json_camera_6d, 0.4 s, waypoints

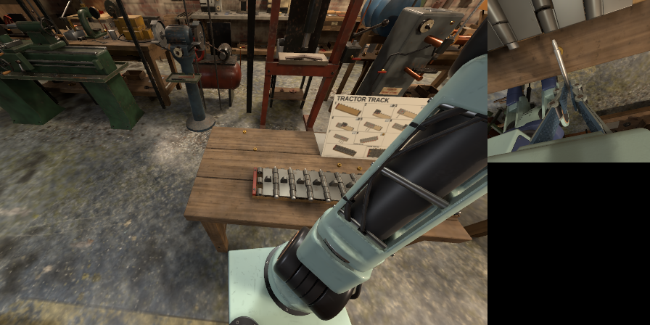R 402 221 569, -2 78 63, 100 7 -5, 8. Base. Camera 640, 0 -64 -77
{"arm": {"position": [0.402, 0.221, 0.569], "rotation": [0.088, -0.623, 0.777, 0.996, 0.074, -0.054], "gripper": 0.008}, "base": [0.000, 0.000, 0.000]}

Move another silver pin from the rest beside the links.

{"arm": {"position": [0.404, 0.210, 0.591], "rotation": [0.090, -0.624, 0.777, 0.996, 0.069, -0.060], "gripper": 0.000}, "base": [0.000, 0.000, 0.000]}
